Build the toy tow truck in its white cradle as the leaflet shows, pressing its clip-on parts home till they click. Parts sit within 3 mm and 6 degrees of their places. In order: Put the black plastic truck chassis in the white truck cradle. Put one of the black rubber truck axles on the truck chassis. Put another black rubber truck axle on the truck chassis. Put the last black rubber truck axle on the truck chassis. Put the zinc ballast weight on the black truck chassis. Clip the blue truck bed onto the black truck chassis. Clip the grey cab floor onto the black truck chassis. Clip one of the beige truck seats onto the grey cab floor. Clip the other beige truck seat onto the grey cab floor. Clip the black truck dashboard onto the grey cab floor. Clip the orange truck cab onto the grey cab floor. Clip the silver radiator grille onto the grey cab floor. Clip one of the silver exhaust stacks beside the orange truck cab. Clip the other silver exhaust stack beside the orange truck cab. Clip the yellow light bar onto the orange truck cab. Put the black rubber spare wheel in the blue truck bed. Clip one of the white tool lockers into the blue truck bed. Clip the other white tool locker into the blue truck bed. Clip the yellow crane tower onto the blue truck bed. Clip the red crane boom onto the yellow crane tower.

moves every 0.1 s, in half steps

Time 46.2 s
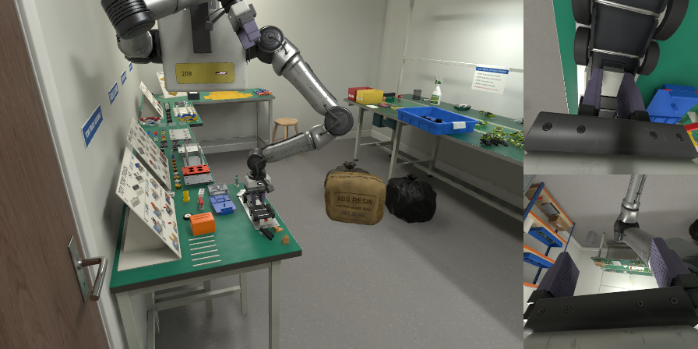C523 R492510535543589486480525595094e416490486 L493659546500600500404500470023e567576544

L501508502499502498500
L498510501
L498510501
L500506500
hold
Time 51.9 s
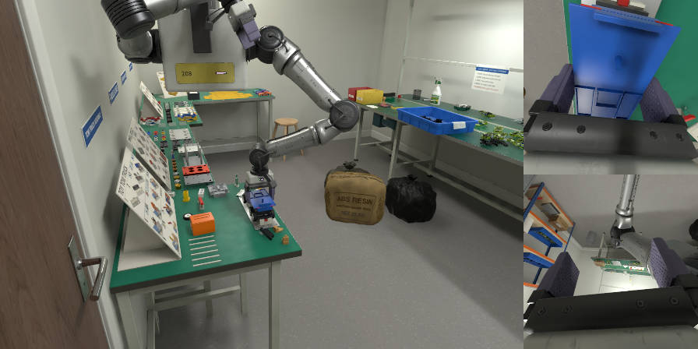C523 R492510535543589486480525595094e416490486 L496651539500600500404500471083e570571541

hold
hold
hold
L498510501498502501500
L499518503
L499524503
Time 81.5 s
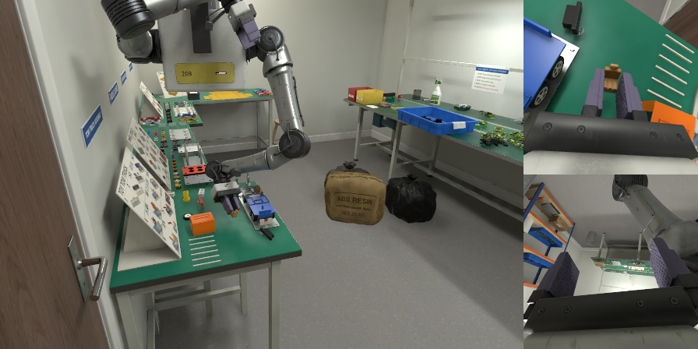C523 R492510535543589486480525595094e416490486 L472653519540557428418488445019e528595538

L482554536499510468500
L496542516501504486500
L499524505
hold
L502504499500500500500
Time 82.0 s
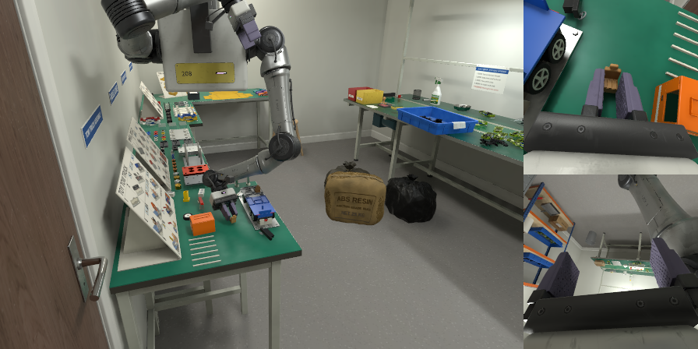C523 R492510535543589486480525595094e416490486 L470662524544551426414500449019e519599542

hold
L500500500
hold
L499502498
L499506498
L500508500
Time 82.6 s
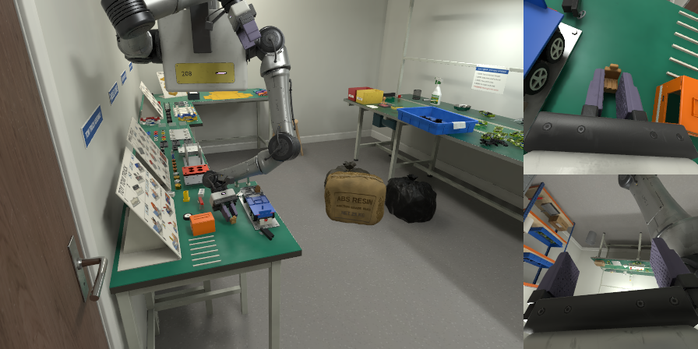C523 R492510535543589486480525595094e416490486 L470663524544551426414500449019e519599542

L500510500
L500508500
L499506498
hold
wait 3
L500500500500500500510
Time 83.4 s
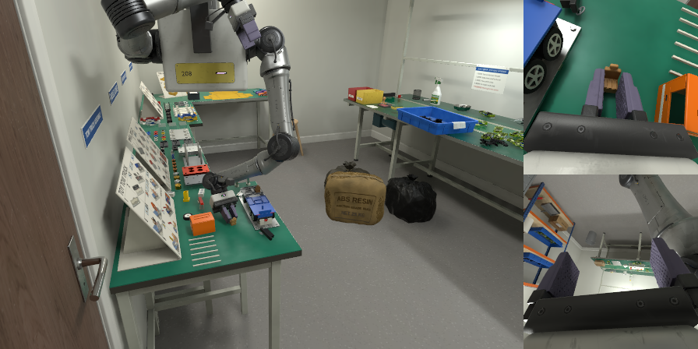C523 R492510535543589486480525595094e416490486 L470664524544551426414500449019e518599543

hold
hold
hold
hold
hold
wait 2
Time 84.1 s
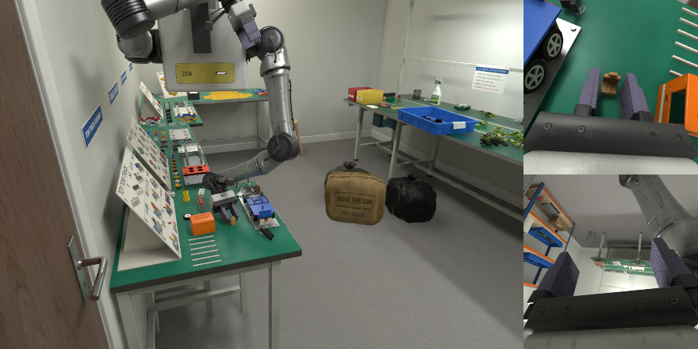C523 R492510535543589486480525595094e416490486 L470664524544551426414500449029e518599543

L499500498510500506500
L501502497521500511500
L504504495532500518500
L505506497540500525500e551478479
L502504496548500530500
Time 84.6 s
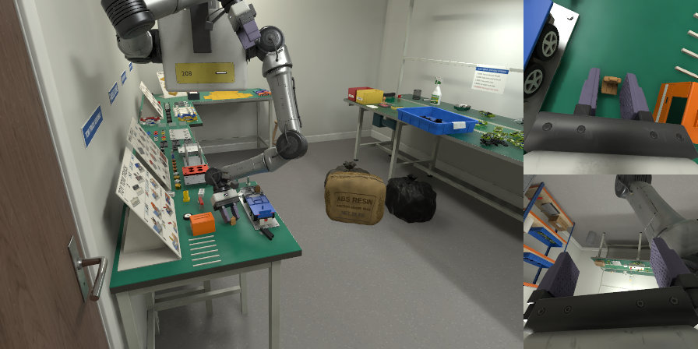C523 R492510535543589486480525595094e416490486 L470665523537570439414501449029e526597540

L501504497552500532500
L502502499553500534500
L502502499552500532500
L502500499551500530500
L499500498547500528500
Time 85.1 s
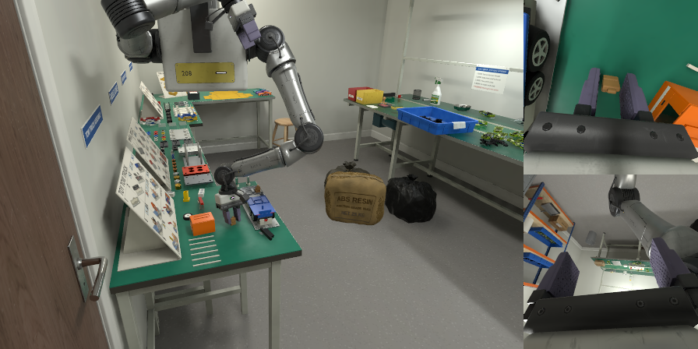C523 R492510535544589486480525595094e416490486 L470666523512597479414500449029e540589536

L499498498537500522500
L500498500526500517471
L500500500515500510500
L500500500
hold
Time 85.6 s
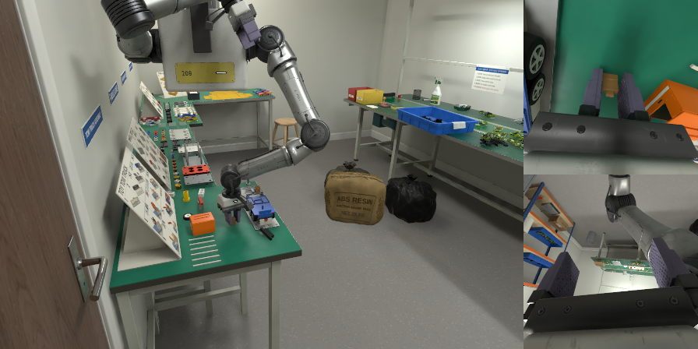C523 R492510535543589486480525595094e416490486 L470665523500600500414500449019e544586534

hold
hold
hold
L500496500
L501488502
L501472502
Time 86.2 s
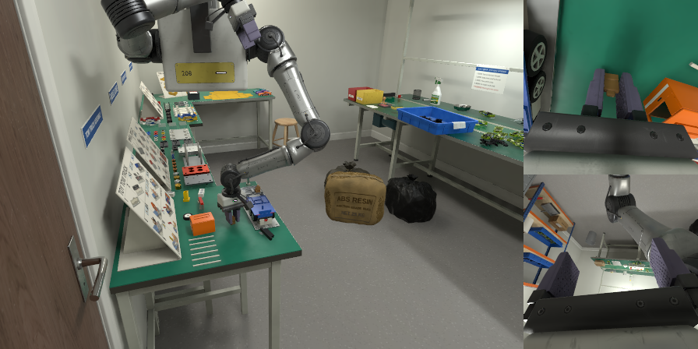C523 R492510535543589486480525595094e416490486 L470664523500600500414500449019e545586533

L503456505
L508436521500504500500
L514424538500508500500
L522428561500512500500
L527440577500514500500
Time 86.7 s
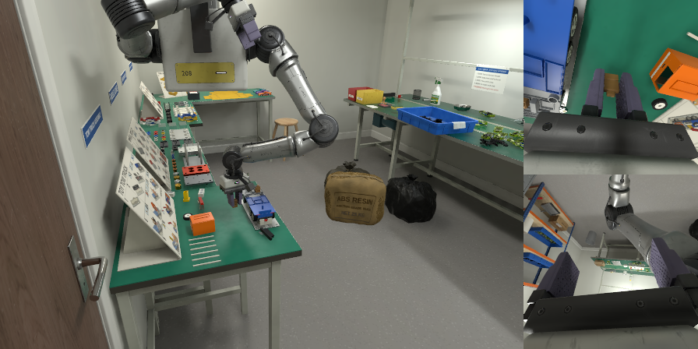C523 R492510535544589486480525595094e416490486 L473648530499600500411499453019e553581534

L531456591502516499500e537490522
L532470597502518499500
L533488599500518500500
L533504594500518500500
L525522574500514500500
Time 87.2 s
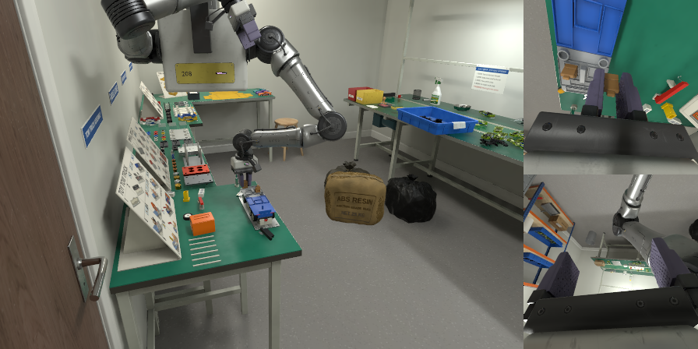C523 R492510535544589486480525595094e416490486 L482642555500600500405500468019e561580543

L515532545500508500500
L505528520
L501518506
L500508500
hold
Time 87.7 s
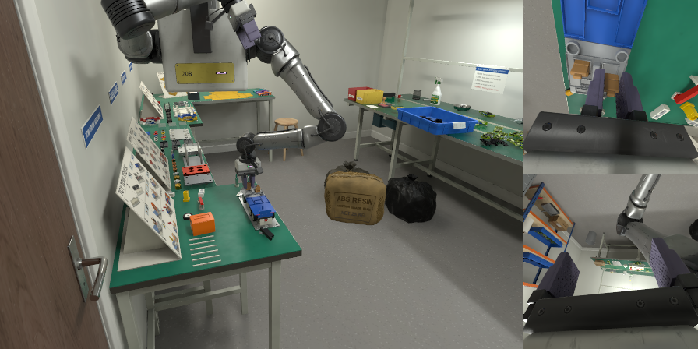C523 R492510535543589486480525595094e416490486 L484647561500600500404500471019e562582547

hold
hold
L499510498
L501518497
L499520498
L500518500
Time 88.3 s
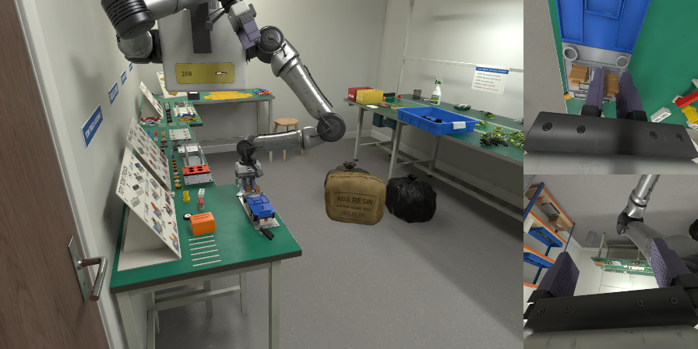C523 R492510535543589486480525595094e416490486 L484650561500600500404500471019e562582547

L500516500
L500514500
L500514500
L500516500
L500516500500500500500
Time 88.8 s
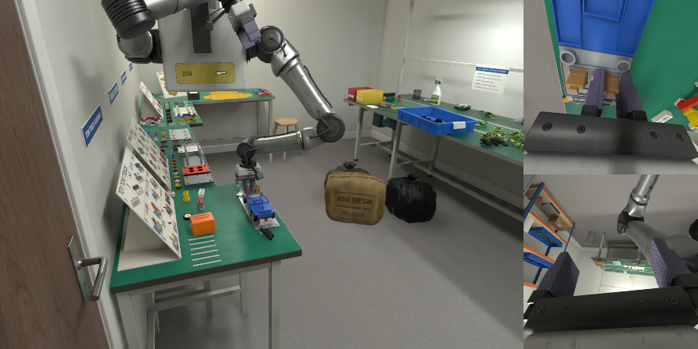C523 R492510535544589486480525595094e416490486 L484652561500600500404500471019e561583547

hold
hold
L500508500500500500500
L500502500500500500510
L500500500
hold
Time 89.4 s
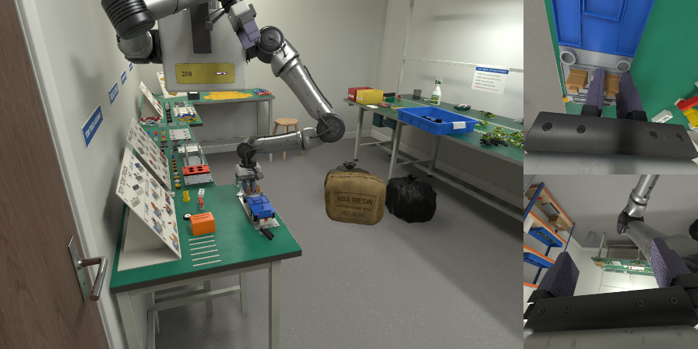C523 R492510535543589486480525595094e416490486 L484652561499600500404500471019e561583547

hold
hold
hold
L500498500
L500494500
L499486498
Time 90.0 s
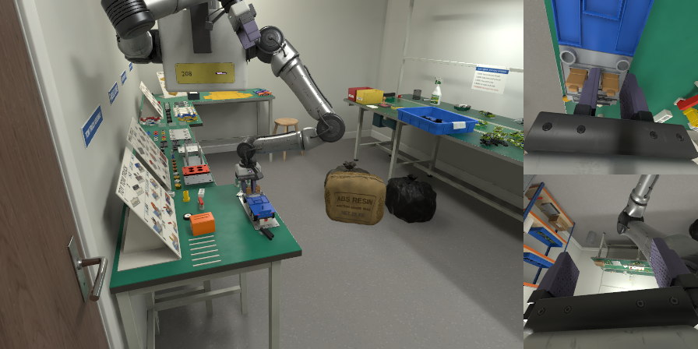C523 R492510535543589486480525595094e416490486 L484652561499600501404500471029e561582547

L499474498
L499462498
L495442496
L487428489
L470436476
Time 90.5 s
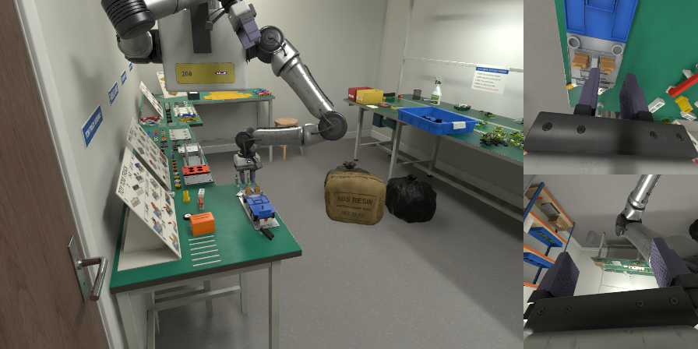C523 R492510535543589486480525595094e416490486 L483641560499600500404499471029e562580545

L457452467
L457474467
L470490476
L483498487
hold
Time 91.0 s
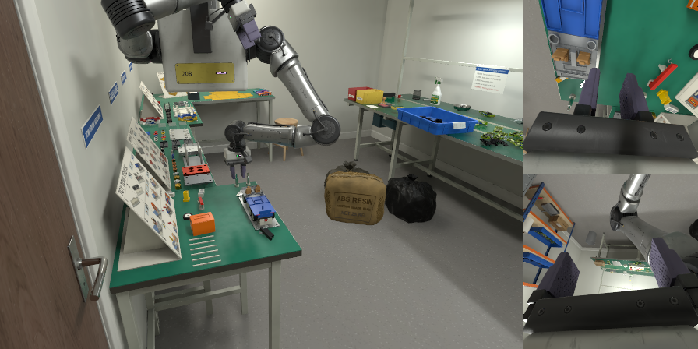C523 R492510535543589486480525595094e416490486 L474633553500600501404500471029e555583538

hold
hold
B496499500
B486496500
B472493500
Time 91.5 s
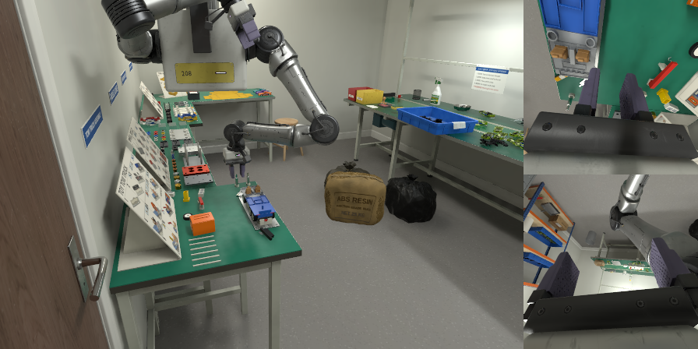C523 R491510538544589486480525595094e415490488 L473632555500600500404500471029e554583540

B458490500
B447486500
B442485500
B442485500
B447486500
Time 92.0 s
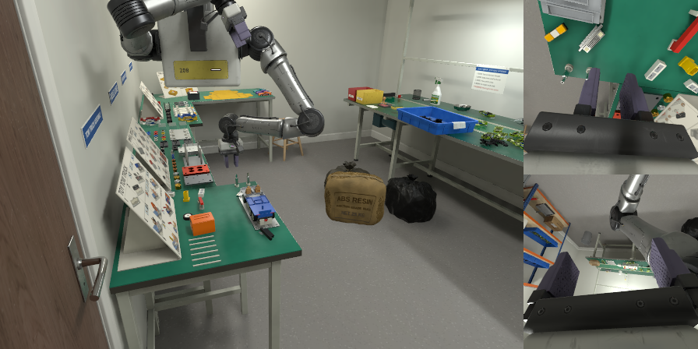C523 R483510566544589486480525595094e407490514 L465633584500600501404500471029e546583566

B455488499
B467492499
B482496500
hold
hold
